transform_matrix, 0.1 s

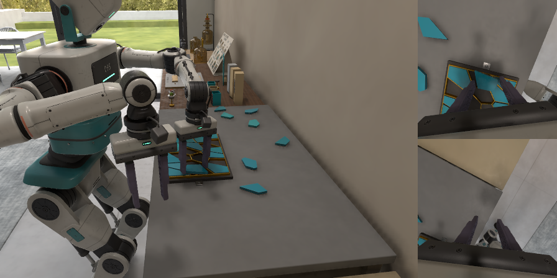R 390 -420 141, 0 0 -100, -86 -50 0, 55. L 449 -123 42, -6 -1 -100, -81 -58 5, 71. Base. Camera 573 -956 568, -8 89 -45, 100 9 0
right matrix: 0.504 -0.864 0.000 0.390 -0.864 -0.504 0.000 -0.420 0.000 0.000 -1.000 0.141; gripper: 0.055
left matrix: 0.579 -0.813 -0.058 0.449 -0.815 -0.579 -0.011 -0.123 -0.025 0.054 -0.998 0.042; gripper: 0.071
base: 0.000 0.000 0.000

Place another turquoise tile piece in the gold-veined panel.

left matrix: 0.579 -0.813 -0.058 0.449 -0.815 -0.580 -0.012 -0.123 -0.024 0.054 -0.998 0.042; gripper: 0.021
